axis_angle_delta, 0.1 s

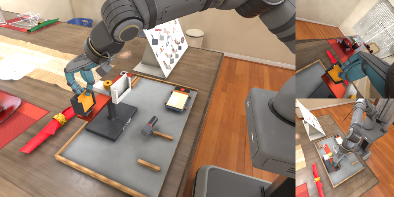R 634 224 226, 5 -1 -100, 100 9 5, 8, tips 12 29 104, 16 50 105, 4 49 105. Base. Camera 367 526 515, 23 -73 -64, -95 -31 2

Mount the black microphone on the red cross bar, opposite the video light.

gripper: 3.7; thumb: 0.0 -1.7 0.0; index: 0.1 1.8 0.1; middle: 0.0 1.4 0.0
base: 0.0 0.0 0.0
